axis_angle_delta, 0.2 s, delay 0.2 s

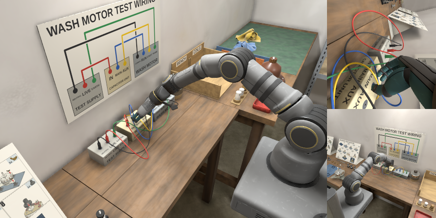R 663 5 82, 55 -8 -83, 16 99 1, 19, tips 13 24 104, 18 57 106, 4 55 106. Base. Camera 109 621 742, 46 -66 -60, -83 -56 0

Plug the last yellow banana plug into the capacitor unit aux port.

position: 0.2 0.0 -0.4; rotation: -0.21 -0.94 -0.27 0.1; gripper: 0.6; thumb: 0.1 0.6 -0.2; index: 0.0 -0.6 -0.1; middle: 0.0 -0.2 -0.1
base: 0.0 0.0 0.0
